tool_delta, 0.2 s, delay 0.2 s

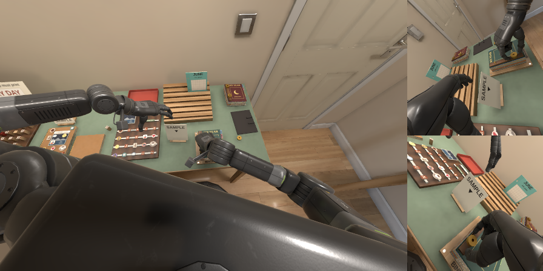R -7 591 242, -1 100 0, -44 0 90, 21, tips 16 22 125, 15 73 125, 7 44 74, -10 40 65, -22 39 58. L -207 506 330, 0 100 0, -87 0 -50, 96, tips 15 23 117, 21 -117 118, 4 -118 119, -13 -118 115, -28 -115 94. Base. Head 17 62. Camera 669, 0 88 47, 100 0 0

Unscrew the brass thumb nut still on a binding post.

R500500501500499534490t500507500i500492500m500500501r500501501l500501501 L500501500t500500500i500500499m500499500r500500500l500500500 B500500500
